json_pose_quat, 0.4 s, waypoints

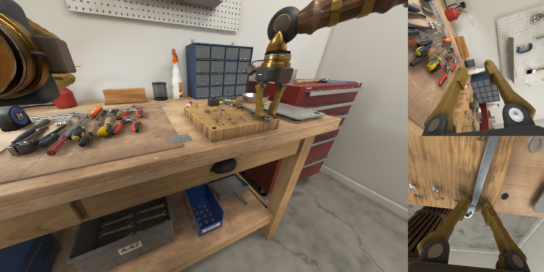R 474 -376 55, 0 0 -100, -12 -99 0, 26. L 481 80 183, 100 5 0, 0 0 100, 36. Camera 173 -37 173, 82 -36 -44, -40 -92 1
{"right": {"position": [0.474, -0.376, 0.055], "rotation": [0.001, -0.998, 0.062, 0.000], "gripper": 0.026}, "left": {"position": [0.481, 0.080, 0.183], "rotation": [0.486, 0.486, 0.513, 0.513], "gripper": 0.036}}

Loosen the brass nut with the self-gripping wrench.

{"right": {"position": [0.542, -0.391, 0.089], "rotation": [0.001, -0.998, 0.066, 0.000], "gripper": 0.032}}
